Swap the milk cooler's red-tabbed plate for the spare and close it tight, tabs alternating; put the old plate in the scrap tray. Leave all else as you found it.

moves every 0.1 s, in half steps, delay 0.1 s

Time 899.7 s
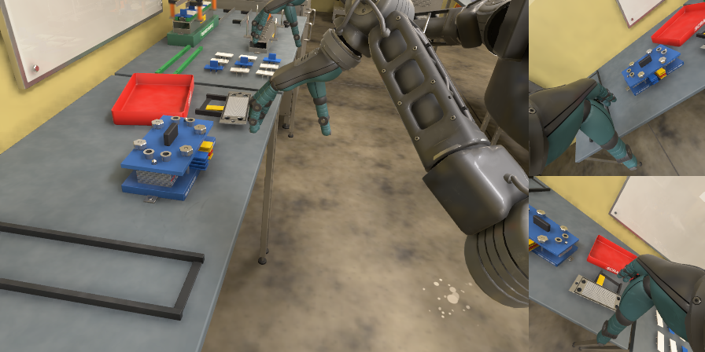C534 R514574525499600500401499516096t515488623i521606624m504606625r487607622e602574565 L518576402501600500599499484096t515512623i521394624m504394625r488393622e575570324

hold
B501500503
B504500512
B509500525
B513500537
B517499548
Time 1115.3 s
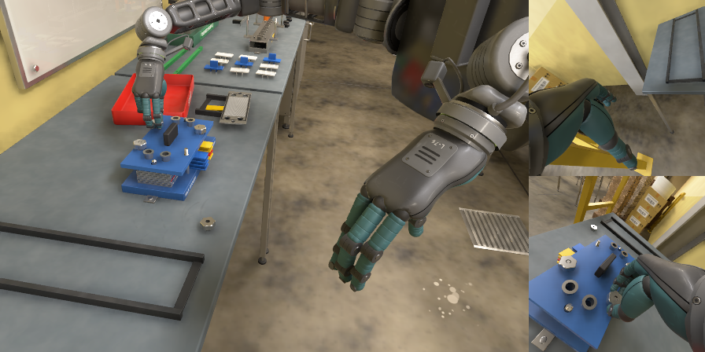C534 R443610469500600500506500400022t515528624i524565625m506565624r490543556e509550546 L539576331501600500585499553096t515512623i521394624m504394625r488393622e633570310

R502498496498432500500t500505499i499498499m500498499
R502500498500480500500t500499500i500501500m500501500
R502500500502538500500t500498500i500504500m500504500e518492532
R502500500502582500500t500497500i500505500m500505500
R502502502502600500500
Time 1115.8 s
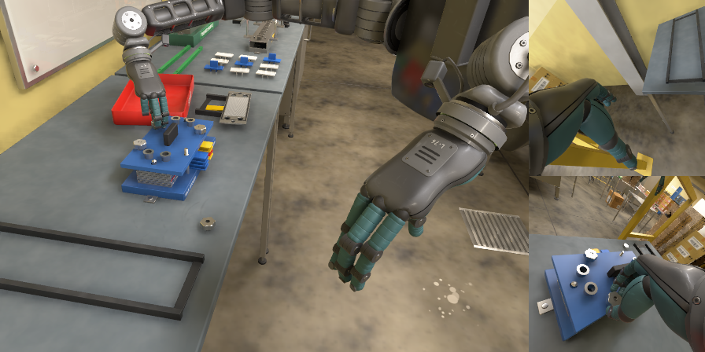C534 R443610469500600500542500409026t516525625i524566625m506566625r490543556e503550538 L539576331501600500585499552096t515512623i521394624m504394625r488393622e633569310

R502502502500600500500i500501500
R502500500498590500500t500499499i500501500r500499503
R502500498498580500500t499499500m500501501r500499505
R502500498500574500500r500499505
R500500500500574500500r500499505
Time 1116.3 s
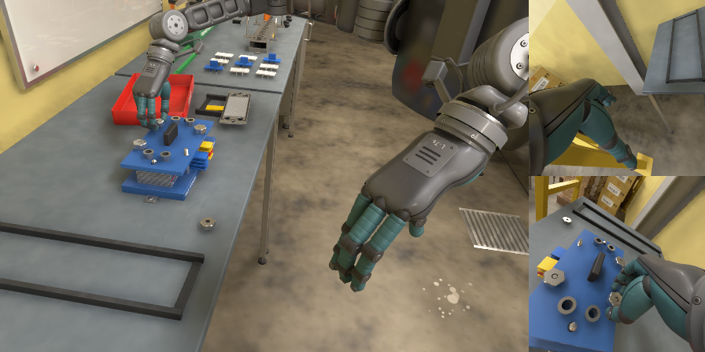C534 R443610469500600500460500408032t516523624i524570625m506570625r490542558e515550553 L539576331501600500585499553096t515512623i521394624m504394625r488393622e633569310

R500500500500574498500r500499505
R500500500500574498500r500499504
R500500500502578500500r500499503
R500502500502584500500i500501501m500501500
R498500500502592500500e466492466 Le500502500
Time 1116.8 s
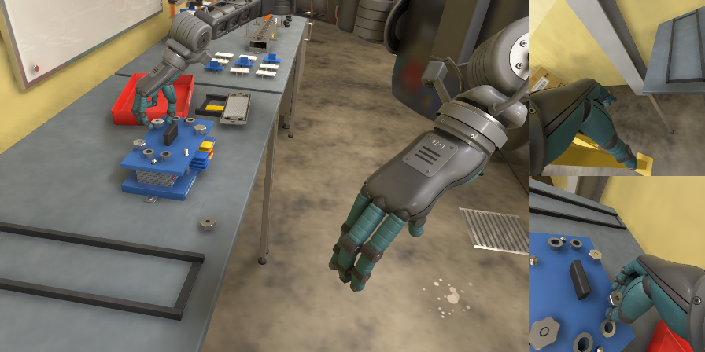C534 R443610469500600500411500454033t515522625i524571625m506571626r490541565e517550554 L539576331501600500585499553096t515512623i521394624m504394625r488393622e633569310

R498500500502600500500
R498498500502606502500
R498502500502608500500e442490422
R498500500502608500500t500506500i500493500m500494500
R498498500504608500500
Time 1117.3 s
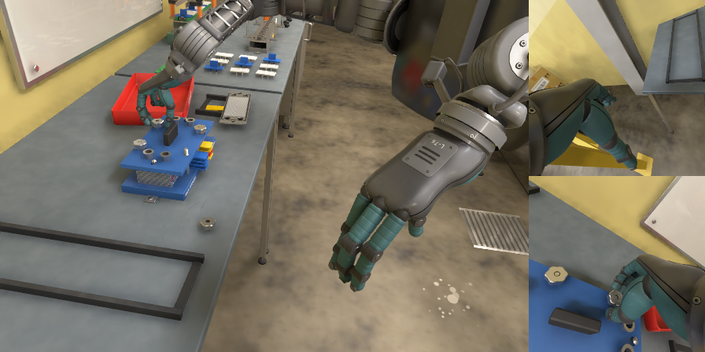C534 R443610469500600499409500542034t515522625i524572626m506572626r490540566e505549541 L539576331501600500585499553096t515512623i521394624m504394625r488393622e633570310

R502500500504584498500i500493500m500494500
R502500498502542498500t501500500i500493500m500494500
Rt501504499i499496499m500497499
R502502502500502500500t501512497i498493497m500494497r500500498
Rt502521494i498491496m500492496r500500497
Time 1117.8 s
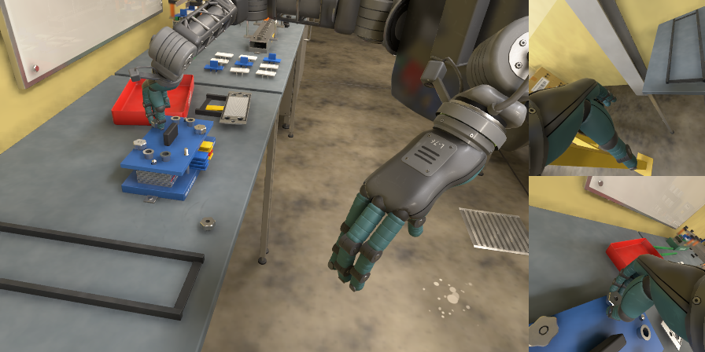C534 R443610469500600500447500585024t515526625i524565627m506565626r490540566e497549528 L539576331501600500585499552096t515512623i521394624m504394625r488393622e633570310

Rt502521493i498489496
R502500500500476498500t502519494m500491497r500500497
R500500500500434498500t501518494m500491496r500500497e526492549
R500500502498404500500
R502500500498394500500r500500497
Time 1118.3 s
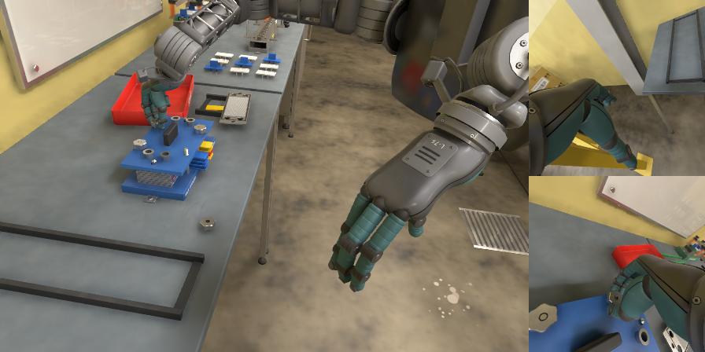C534 R443610469500600500431500572021t515529624i524565625m506565625r490540562e499548532 L539576331501600500585499552096t515512623i521394624m504394625r488393622e633570310

R502500500498394500500
R502500498498394500500
R502500498498398500500r500501498
R502498498496404500500
R502498498496412500500
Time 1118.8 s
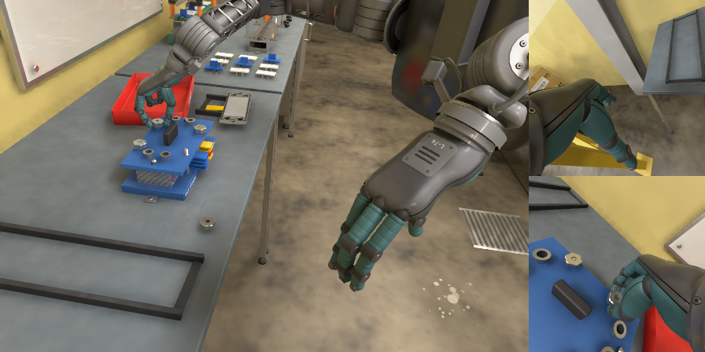C534 R443610469500600501401500485021t515529624i524565625m506565625r490541559e513550551 L539576331501600500585499552096t515512623i521394624m504394625r488393622e633570310

R502498498496420500500r500501498
R502498498498424500500
R500498498498426498500
R500498498498426498500
R500498498498426500500
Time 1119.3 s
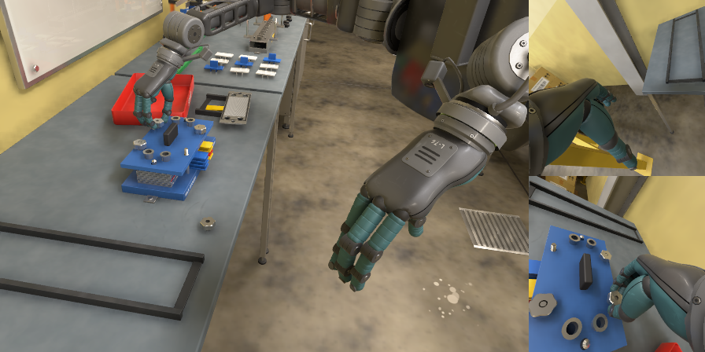C534 R443610469500600500438500422021t514529624i524565625m506566625r490542556e517550555 L539576331501600500585499553096t515512623i521394624m504394625r488393622e633570310

R500498498500424502500e470492471 Le500502500
R500498498500414500500
R500496498500406500500
R500498498498398500500
R500496498498402500500t502514496i499492498m500493498r500501500
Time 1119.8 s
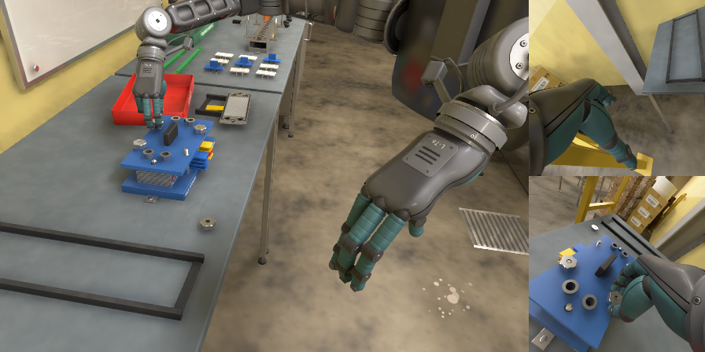C534 R443610469500600501508501400022t514528624i524565625m506565625r490542556e508550546 L539576331501600500585499553096t515512623i521394624m504394625r488393622e633570310

R502496498498436500500t501505499i500497499m500498499
R502498498500480500500t500499500i500501500m500501500r500499500
R502498500502536500500t499498500i500504500m500504500r500499500
R500500500502580500500t499497499i500505500m500506500e542492565
R502502502500600500500m500504500
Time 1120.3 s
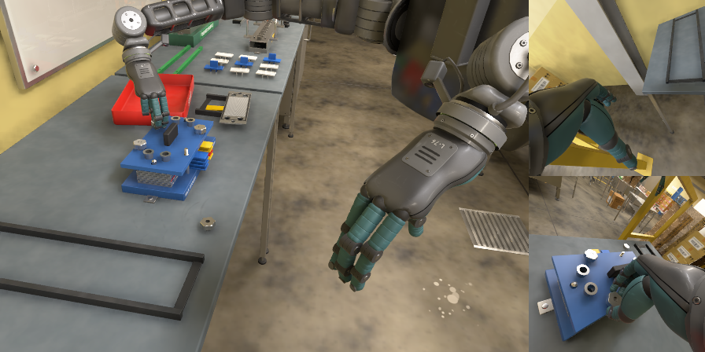C534 R443610468500600500543500410026t514525624i524566625m506566625r490542556e503551538 L539576331501600500585500552096t515512623i521394624m504394625r488393622e633570310

R502502502500600500500
R502502500500592500500t500499500i500502500r500500502
R500500498500582500500t501499501m500501500r500499505
R500500500500576500500r500498507
R500500500500574500500r500498506
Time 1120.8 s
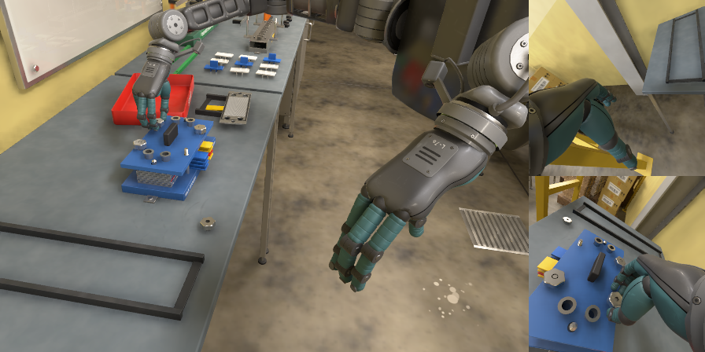C534 R443610469500600500460500408033t514522624i524571625m506570625r490542558e515550553 L539576331501600500585499552096t515512623i521394624m504394625r488393622e633570310

R502500500500574500500r500500505
R502500500500576500500r500500503
R500500500500580500500
R498500500502584500500r500500501
R498502500502592500500e463492464 Le498500500
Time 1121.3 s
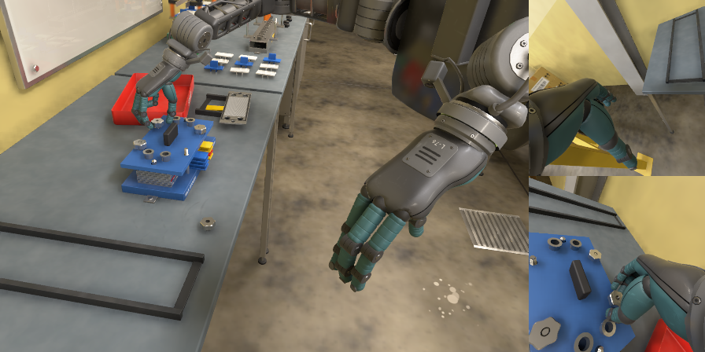C534 R443610469500600500411500455034t515522624i524571625m506571625r490540565e517550555 L539576331501600500585499553096t515512623i521394624m504394625r488393622e633570310

R498502500502600500500
R498498500502604500500
R498500500502606500500t500504500i500497500m500497500
R498500500502606500500t500505500i500495500m500496500e444492416
R500500500504602500500t500505500
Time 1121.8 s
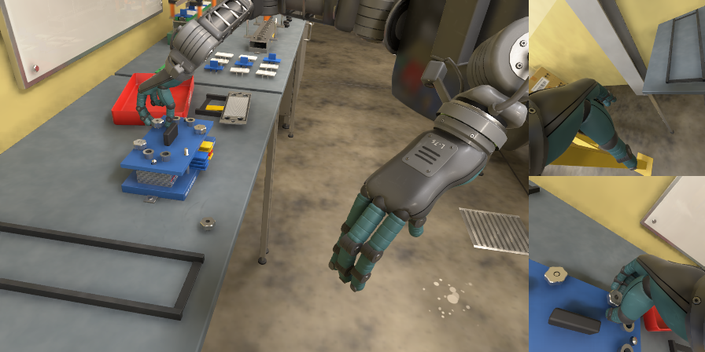C534 R443610469500600499409500542033t515523624i524571625m506571625r490540566e505549541 L539576331501600500585499553096t515512623i521394624m504394625r488393622e633570310

R500500500504570500500t500505500i500495500m500496500
R502500500502530498500t501500500i499498500m500496500
Rt501503500m500499500
Rt501511497i499495498m500496498r500500498
R500502498500498500500t501519494i499492497m499494497r500500497
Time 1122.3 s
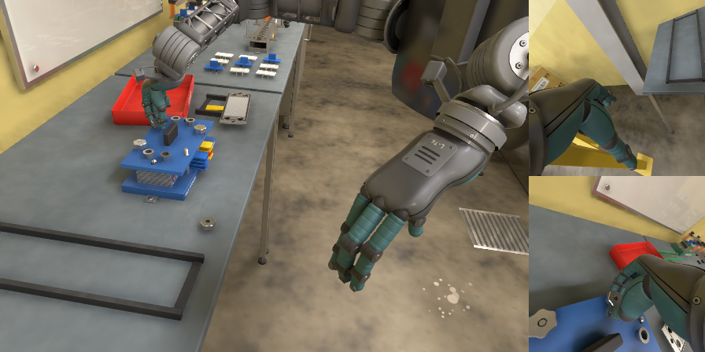C534 R443610469500600500441500581025t515526625i524566626m507566625r490540566e498548529 L539576331501600500585499552096t515512623i521394624m504394625r488393622e633569310

R500502500500466500500t501520494i499490497m499492497
R500500500498426500500t501519494i498489497m500492497r500500497
R500500502498402500500r500500497
R500500500498396500500
R502500498498394500500r500501497
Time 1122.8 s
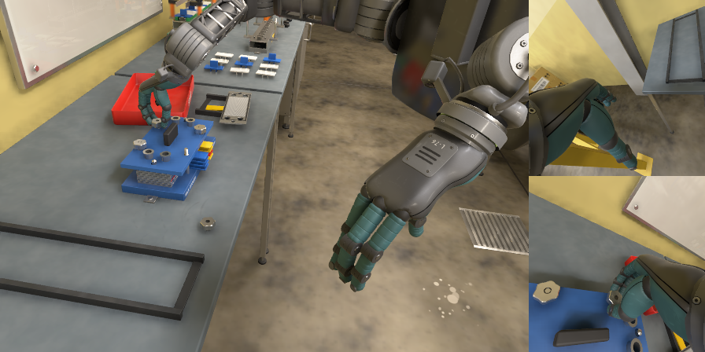C534 R443610469500600500412500548022t515529624i524566625m506566624r490540561e504549539 L539576331501600500585499552096t515512623i521394624m504394625r488393622e633569310

R502500498498394500500
R502500498498402500500
R502498498498412500500r500501498
R502498498496416500500
R502498498496420500500
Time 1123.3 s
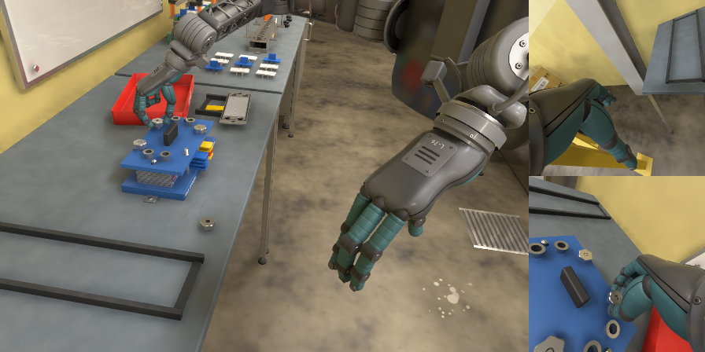C534 R443610469500600501408500460022t514529624i524566625m506566625r490541558e516550554 L539576331501600500585499552096t515512623i521394624m504394625r488393622e633569310

R500498498498424500500m499491497r500501498
R500498496500426500500
R500498496500426500500
R500498498498424500500e473494475 Le500500498
R500498498498418500500
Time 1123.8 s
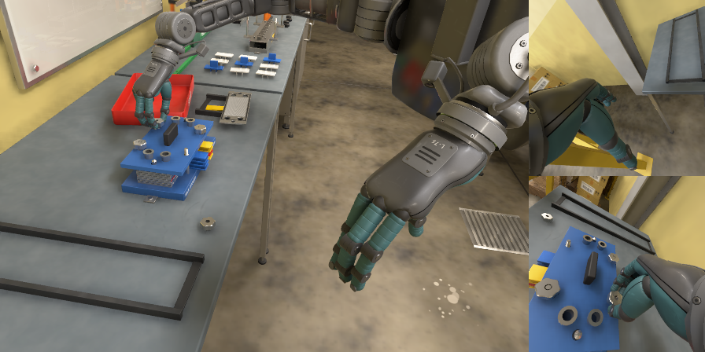C534 R443610469500600500456500410022t514529624i523565625m505565624r490543555e516550553 L539576331501600500585499553096t515512623i521394624m504394625r488393622e633569310

R500496498500410500500
R502498498500404500500
R500498498498398500500
R502498498498418500500t501510498i500495499m500496499
R502498498500458500500t499500500i500499500m500499500
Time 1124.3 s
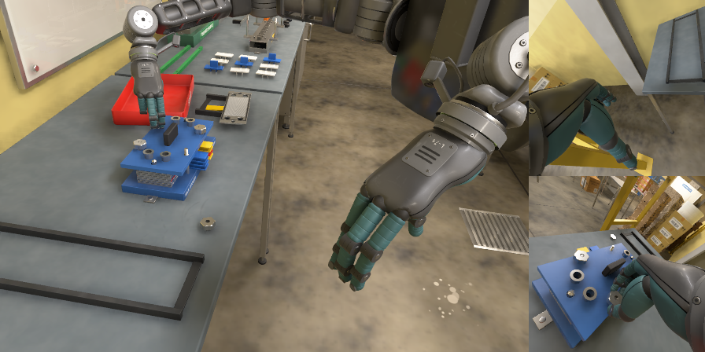C534 R443610469500600500536500407022t514528624i523565625m505565625r490543555e504550539 L539576331501600500585500553096t515512623i521394624m504394625r488393622e633569310

R502498498502510500500t500498500i500502500m500503500
R502500500502560500500t500497500i499505500m500505500e532494551
R502500502502590500500t500498499i500505500m500505500
R502502502502598500500i500503500
R502502500500594500500
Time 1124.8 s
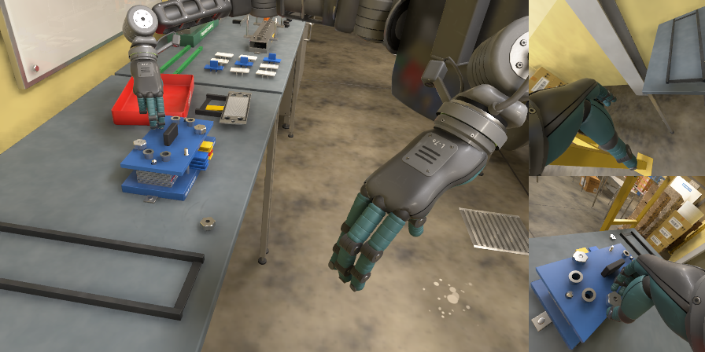C534 R443610469500600500518500402030t514524624i523569625m505569625r490543555e507549544 L539576331501600500585499553096t515512623i521394624m504394625r488393622e634569310

R500500500498586500500t500499500r500499503
R500500500498578500500t501499500i500501500m501501500r500497506
R502500500500576500500r500498508
R502500500500574500500r500498506
R500500500500574500500r500500505
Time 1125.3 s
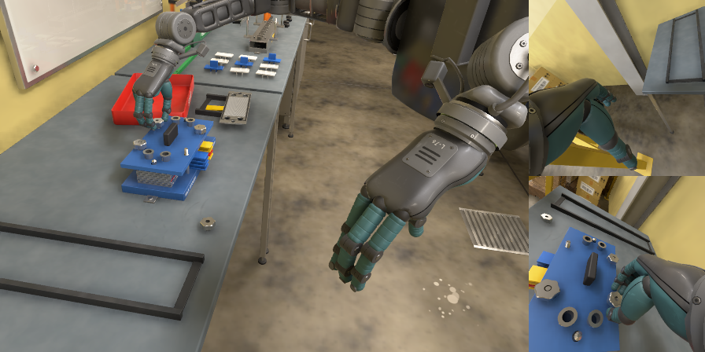C534 R443610469500600500443500418033t515523624i523571625m506571625r490540561e517550554 L539576331501600500585499553096t515512623i521394624m504394625r488393622e634569310

R500502500502576498500
R500500498502580498500
R500500498502586500500
R498500500502594502500e461490460 Le498500500
R498500500502600500500
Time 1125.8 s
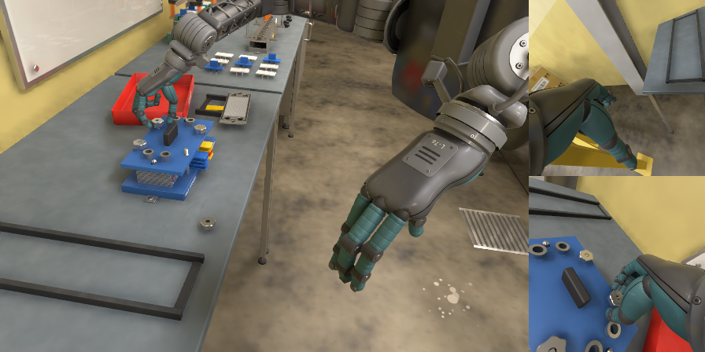C534 R443610469501600500403501475033t515523624i523571625m506571625r490540566e515550553 L539576331501600500585499553096t515512623i521394624m504394625r488393622e634569310

R496498500502604500500
R498500502502604500500t500504500i500496500m500496500e445488424
R500500500502604500500
R500500500502586500500i500496500
R502502500504546500500t500503500i500496500m500496500
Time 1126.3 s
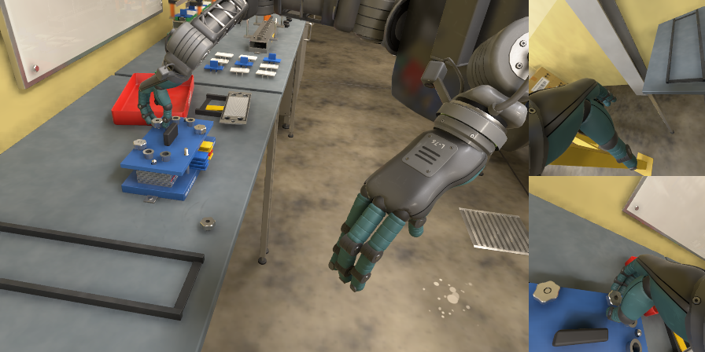C534 R443609469499600499422500563028t515525624i523568625m506568625r490540566e501547536 L539576331501600500585499553096t515512623i521394624m504394625r488393622e633569310

Ri500501500m500501500
Rt500498500i500499500
Rt501505499i500496499m500497499r500500499
R500500500500480498500t501513497i499492498m500493498r500500497
R498500500498442498500t502516496i499491498m500492498
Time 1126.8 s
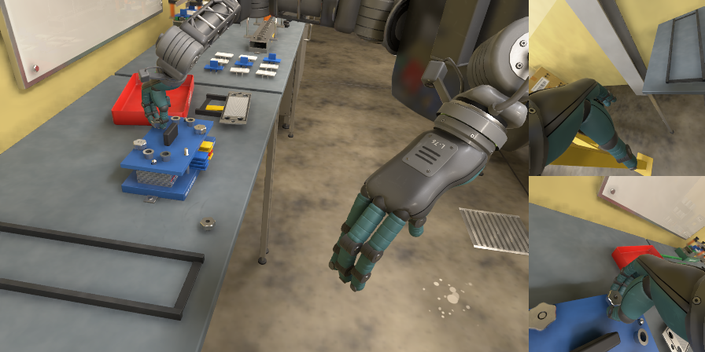C534 R443610469499600501436499577026t515526624i524568626m506568625r490540566e499547530 L539576331501600500585499552096t515512623i521394624m504394625r488393622e633569310

R500500500498412500500t501514496r500500497
R500500498498400500500t501511497r500500497e553500576
R500500496498396500500m500495498
R502498496496396500500r500500497
R502498496496402500500t501512497r500501497
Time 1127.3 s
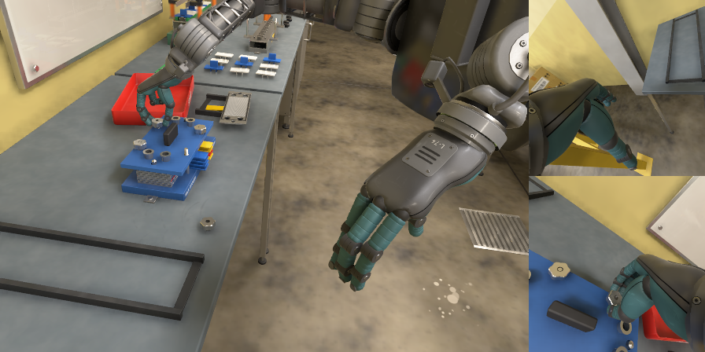C534 R443610469500600501401500514023t515528624i524566625m506565625r490540561e509548546 L539576331501600500585499552096t515512623i521394624m504394625r488393622e633569310

R502500496498410500500t501513497
R502498496498416500500t502515496i499491497m500493498r500501498
R502498496498420500500t503516495i499490497r500501498
R502498496498424500500t503517495m499492497
R502498496498426500500r500501499
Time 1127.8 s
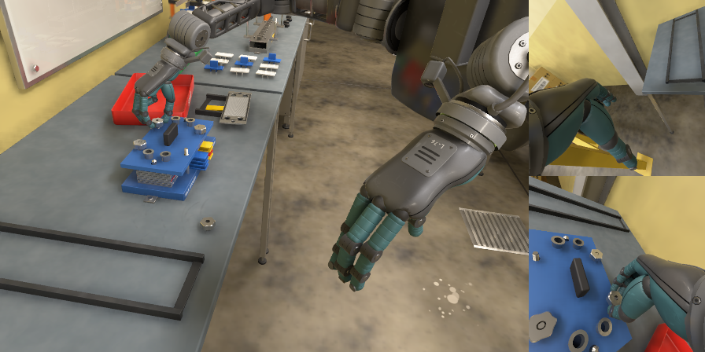C534 R443610469500600501422500437022t514528624i524566625m506566625r490542557e518550555 L539576331501600500585499553096t515512623i521394624m504394625r488393622e633569310

R502498496498426498500r500501499
R500498498498424498500
R500498498500420500500e466492466 Le500502500
R500498498500412500500
R500498498498404500500
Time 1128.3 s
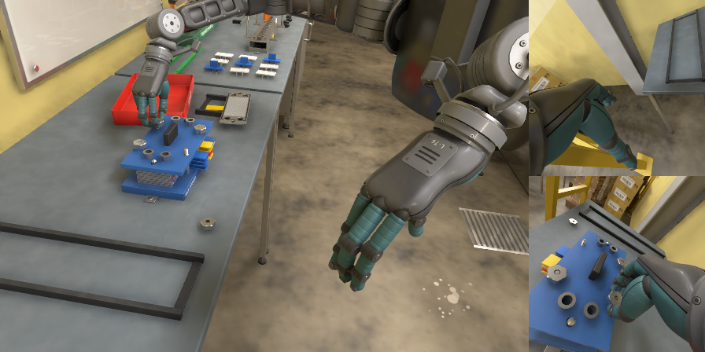C534 R443610469500600500480500402022t515528624i524565625m505565624r490543556e513549550 L539576331501600500585499553096t515512623i521394624m504394625r488393622e633569310

R500498498498398500500
R502496498498412500500t501511497i499495499m501496499
R502498498500450500500t500502500i500499500m500499500
R502498498502500500500t499498500i500502500m500502500
R502500500502556500500t499497500i500504500m499504500e530492547
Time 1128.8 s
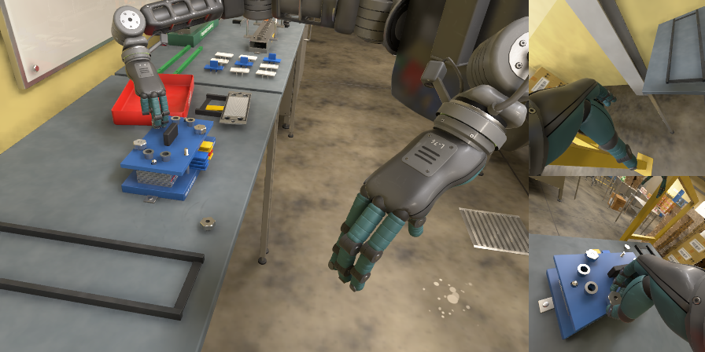C534 R443610469500600499552499415023t517527624i524565625m506564625r490543556e501550535 L539576331501600500585500553096t515512623i521394624m504394625r488393622e633569310

R500500500502594500500i500504500m500504500 Le500502500
R502502502500602500500m500503500
R502502502500596500500
R502498500500588500500t500499500i500501500m500501500r500499502
R502500498500580500500m501502500r500499505
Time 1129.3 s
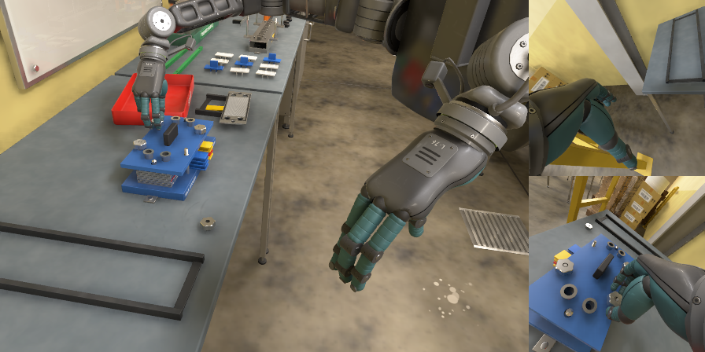C534 R443610469500600500483500401030t515524624i524569625m505569625r490543556e512550550 L539576331501600500585499553096t515512623i521394624m504394625r488393622e633570310

R502502500500576500500i499501500r500497506
R500502500500574500500t500499500r500498506
R500500500500574500500i500501500m500501501r500499505
R500500500500576500500i500501500r500500504
R500500500500580500500e484494488
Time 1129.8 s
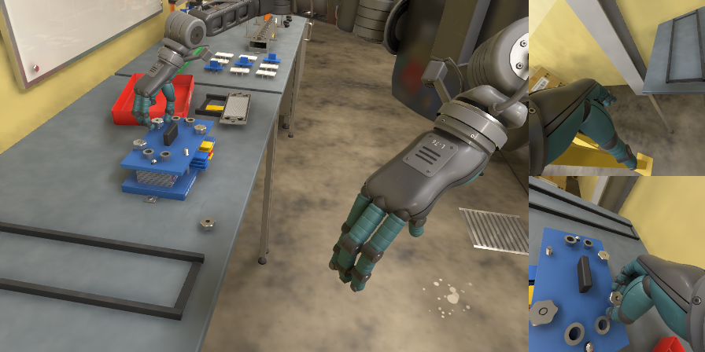C534 R443610469500600500423500436033t515523624i524571625m506571625r490540563e518550555 L539576331501600500585499553096t515512623i521394624m504394625r488393622e633570310

R500500500502586500500
R498500500502592500500e459488461 Le500498500
R498502498502602500500
R496498500502610500500t500504500i500495500m500495500
R498500500502612500500e440486417
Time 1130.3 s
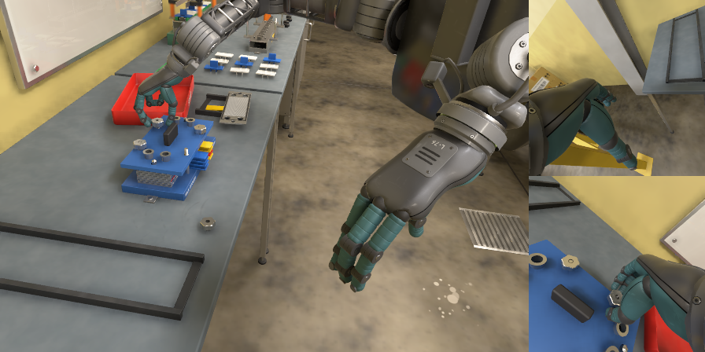C534 R443610469500600500401500512034t515523624i524571625m506571626r490540566e510548547 L539576331501600500585499553096t515512623i521394624m504394625r488393622e633569310

R500500500502596500500t500504500i500495500m500495500
R500498500504554500500t500503500i500499500m500494500
R502502502502518498500t499500500i500499500m500498499
Rt501508498i499496499m500496498r500500499
Rt501515496i499492498m500493496r500500497
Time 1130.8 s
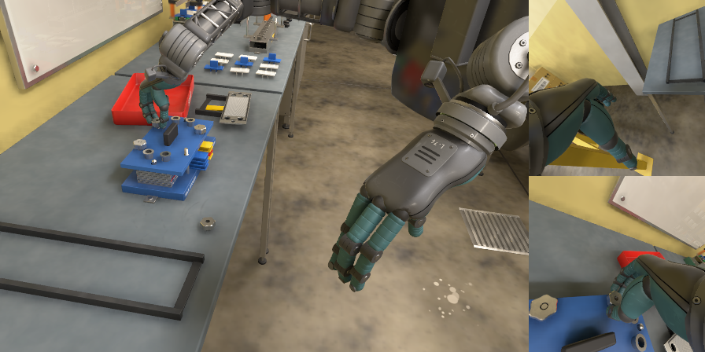C534 R443609469500600500428500569026t515526624i524567625m506566626r490540566e500547533 L539576331501600500585500552096t515512623i521394624m504394625r488393622e633569310

R500500498500484500500t501513497i499493498m500494498
R500500498500440500500i499492498m500494498r500500497
R500500498498404500500t501512497r500500497
R500500498498390500500
R502498498498390500500r500500497
